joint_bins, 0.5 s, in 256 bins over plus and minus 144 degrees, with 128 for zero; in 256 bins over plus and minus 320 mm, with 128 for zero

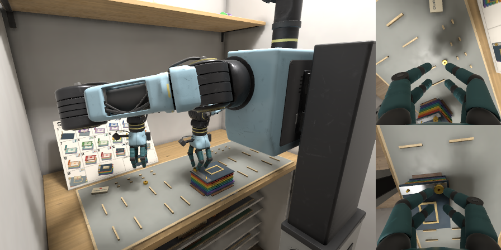R joints 77 9 -102 102 -106 79 -79, 337 45 102, 0 0 -100, 100 -9 0, 17, tips 19 -17 131, 19 17 131, -19 16 131, -19 -17 131. L joints 75 58 -91 105 -101 79 18, 457 253 127, 0 0 -100, 87 -49 0, 24, tips 18 20 131, 19 -20 131, -19 -20 131, -19 20 131. Torso joints 746. Base. Camera -256 520 501, 78 -55 -29, -58 -81 -1

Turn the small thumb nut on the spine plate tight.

131 125 126 124 131 125 79 39 128 128 128 128 128 128 128 128 128 128 128 128 128 128 128 128 128 128 128 56 128 128 128 128 128 128 128 128 128 128 128 128 128 128 128 128
